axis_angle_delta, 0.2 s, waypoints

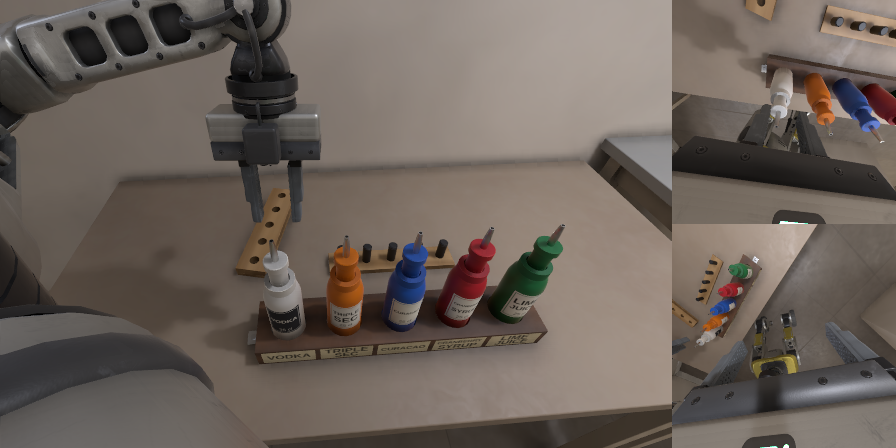R 371 -159 1303, 0 0 -100, 0 -100 0, 110. L 301 279 1036, -17 -13 -98, 60 -80 0, 36. Base. Head 36 45. Camera 106 48 1306, 57 42 -71, 59 -81 0

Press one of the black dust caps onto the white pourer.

right position: 0.0 0.0 0.0
left position: 4.3 1.4 -4.3; rotation: 0.00 0.00 1.00 7.5
base: 0.0 0.0 0.0
head: -0.1 -0.1
